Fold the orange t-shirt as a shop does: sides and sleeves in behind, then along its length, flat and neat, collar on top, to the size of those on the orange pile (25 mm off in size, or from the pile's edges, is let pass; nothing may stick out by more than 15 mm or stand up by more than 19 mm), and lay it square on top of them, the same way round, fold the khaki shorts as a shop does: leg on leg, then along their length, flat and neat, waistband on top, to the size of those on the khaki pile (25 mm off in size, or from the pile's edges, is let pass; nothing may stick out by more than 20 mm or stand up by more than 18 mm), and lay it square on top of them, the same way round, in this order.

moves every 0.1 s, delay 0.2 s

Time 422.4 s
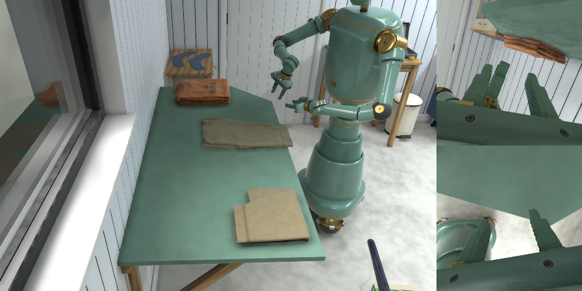C533 R584729724473595518445469577054e594671786 L601730700442528577423512438046e692698621

R508502487503493505500 L502502478510489493500
R509502487503493504500 L502501479509489493500
R509502487503493504500 L502501479509489493500
R508502487503493505500 L502502479510489494500
R508502486503493505500 L502502479510488494500
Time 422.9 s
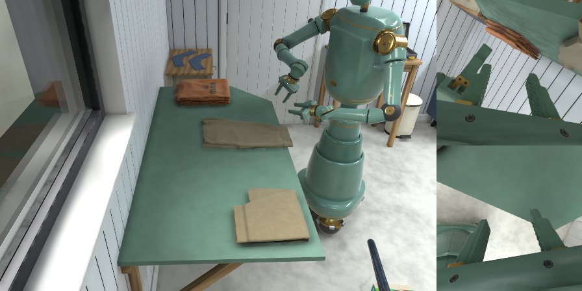C533 R588730717462591520438460568057e594673777 L602731689430524568440533427049e703699621

R509503486504493505503 L502502479509488493503
R508503487503493505500 L502502480509489493500
R507502487503493505500 L501502480510489493503
R507502487503493504500e507506484 L502502482510489493500
R507502487503493504500 L501502482509489494500
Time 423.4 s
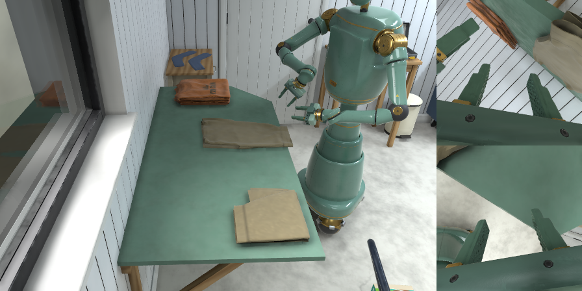C533 R592731711452586520435451557060e596674767 L603732678421522557460551424052e711699621

R507503487503493505500 L501503483509489493500
R506503487503493505500 L500503484509489493503
R506503487503493505500 L500503485509489493500
R506504487503493505500 L501504486509489494500
R506505486503493504500 L501505485509489494500
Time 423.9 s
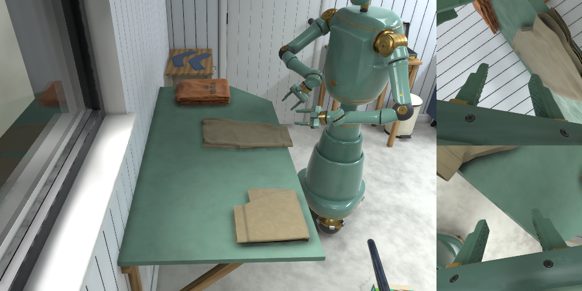C533 R596733703443580518433442545060e600677758 L604734668413524543483568429056e715696619

R506505485503493504503 L501506485509489493500
R505505484503493504500 L500505485509489493500
R505507484503494505500 L501506485509489493503
R506507484502494505500 L501507486509490493500
R506507484502493504500 L501507486509490494500
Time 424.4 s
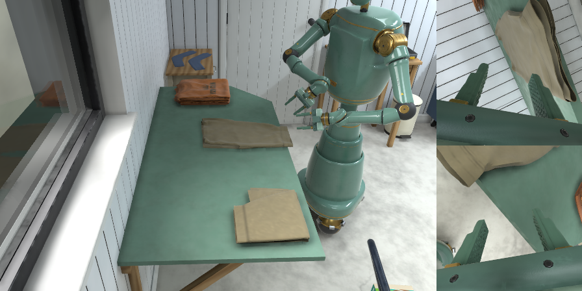C533 R599736695433573514433433531063e605679750 L604737659409530528509581442056e715694616

R505507485503493504500 L501507486509489494500
R505508485503493505500 L501508487509489493500
R505507485503493505500 L501508488509489493500
R505507485503493504500 L501507488509489493503
R505507486502493504500 L501507489509489493500
